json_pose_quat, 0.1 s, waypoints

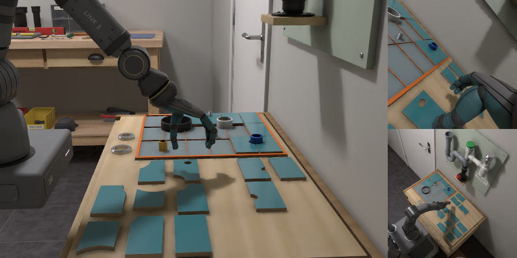R 475 9 81, 5 0 -100, 100 1 5, 59, tips 13 4 105, 18 76 105, 4 76 105. Base. Camera 432 -878 406, 5 95 -31, 100 -6 0
{"arm": {"position": [0.475, 0.009, 0.081], "rotation": [0.018, 0.704, 0.710, 0.017], "gripper": 0.059, "thumb": [0.013, 0.004, 0.105], "index": [0.018, 0.076, 0.105], "middle": [0.004, 0.076, 0.105]}, "base": [0.000, 0.000, 0.000]}

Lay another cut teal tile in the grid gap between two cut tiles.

{"arm": {"position": [0.474, -0.027, 0.081], "rotation": [0.023, 0.707, 0.707, 0.024], "gripper": 0.060, "thumb": [0.013, 0.003, 0.105]}, "base": [0.000, 0.001, 0.000]}
